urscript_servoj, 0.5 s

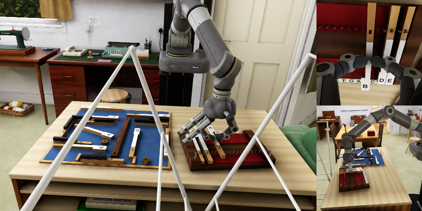R joints 1 55 21 70 -38 69 85, 730 128 65, -1 0 -100, 14 -99 -1, 5, tips 0 -15 158, 30 126 156, 0 12 161, -30 126 156. Torso joints 787. Base. Camera 1553 -67 570, -91 -3 -42, -4 100 3
servoj([0.0215, 0.9552, 0.3645, 1.2274, -0.6710, 1.2010, 1.4768])
rq_move(247)
set_thumb([0.000, -0.015, 0.158])
set_index([0.030, 0.126, 0.156])
set_middle([0.000, 0.012, 0.161])
set_ring([-0.030, 0.126, 0.156])
set_torso([0.787])
set_base([0.000, 0.000, 0.0000])

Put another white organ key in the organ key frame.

servoj([0.0175, 0.9821, 0.3569, 1.2285, -0.6657, 1.1666, 1.4908])
rq_move(255)
set_thumb([0.000, -0.010, 0.155])
set_middle([0.000, 0.003, 0.156])
set_ring([-0.030, 0.125, 0.156])
set_base([0.000, 0.000, -0.0001])
